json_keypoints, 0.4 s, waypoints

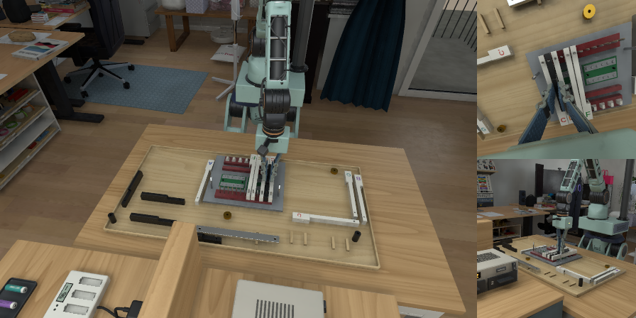R 452 58 75, 1 0 -100, -2 -100 0, 10. Base. Camera 1150 57 779, -73 -10 -68, -14 99 0
{"arm": {"points": [451.1, 58.3, 194.8, 452.1, 73.1, 74.8, 451.6, 43.5, 74.8]}, "base": [0.0, 0.0, 0.000]}

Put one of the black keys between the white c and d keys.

{"arm": {"points": [450.8, 58.2, 191.8, 451.9, 68.3, 71.8, 451.5, 48.3, 71.8]}}
